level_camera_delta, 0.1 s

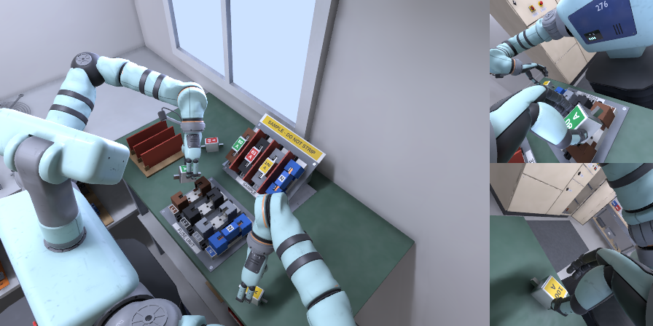R 18 728 255, -1 100 0, -51 0 -86, 45, tips 13 11 105, 18 68 105, 4 68 105. L -163 682 562, -21 97 -11, -32 4 95, 23, tips 13 -20 104, 17 -56 105, 4 -56 105. Base. Camera 803, 0 76 66, 100 0 0

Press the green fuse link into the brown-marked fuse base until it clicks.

R500500500t500500500i500500500m500500500 L506508489498474509485t503474491i500517494m501509497 B500500500
